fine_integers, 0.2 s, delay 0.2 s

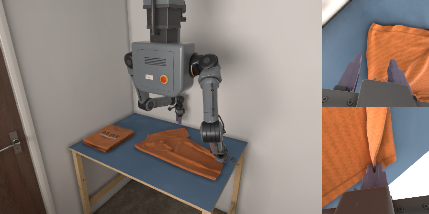R 232 -318 23, 64 0 -77, 77 0 64, 4. L 478 165 90, 0 1 -100, -72 -70 -1, 51. Base. Camera -1009 -651 892, 77 52 -37, 55 -83 -1
23163,-31765,2342,18158,18231,6582,403,47784,16478,8980,-28875,12209,25,5057,0,0,0

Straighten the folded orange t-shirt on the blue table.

23218,-31766,2368,18155,18230,6582,641,49394,15150,7214,-27697,14751,39,4532,-21,0,0
